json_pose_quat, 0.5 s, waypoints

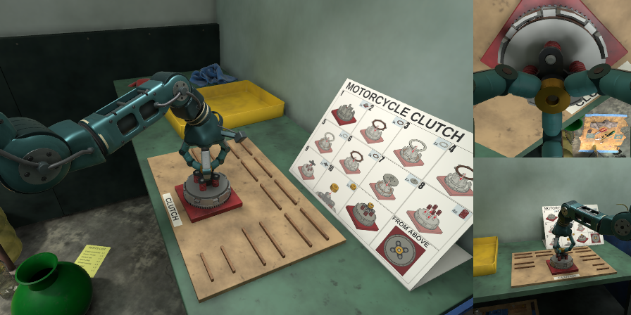R 586 -97 104, 1 0 -100, -92 39 -1, 24, tips 0 -19 137, 18 10 138, -18 10 138. Base. Camera 101 -453 546, 73 40 -56, 49 -87 1
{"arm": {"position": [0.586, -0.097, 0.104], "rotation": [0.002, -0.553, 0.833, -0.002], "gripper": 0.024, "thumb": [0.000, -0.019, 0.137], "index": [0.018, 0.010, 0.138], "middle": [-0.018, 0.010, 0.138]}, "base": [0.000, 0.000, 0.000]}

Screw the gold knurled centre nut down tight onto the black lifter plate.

{"arm": {"position": [0.585, -0.096, 0.103], "rotation": [0.001, -0.490, 0.872, -0.001], "gripper": 0.009, "thumb": [0.000, -0.018, 0.134], "index": [0.013, 0.007, 0.133], "middle": [-0.013, 0.007, 0.132]}}
